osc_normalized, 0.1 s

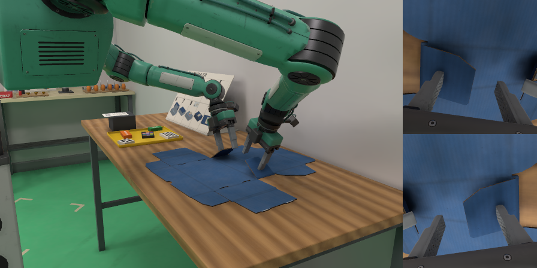R 615 -71 49, -1 42 -91, 1 -91 -42, 71. L 616 66 50, 0 -42 -91, 0 -91 42, 72. Base. Camera -101 -846 392, 54 81 -25, 83 -55 0

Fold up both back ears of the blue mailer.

[0.001, 0.000, -0.024, 0.000, 0.000, 0.000, -0.30, -0.001, 0.000, -0.024, 0.008, 0.004, 0.000, -0.31, 0.000, 0.000, 0.000]
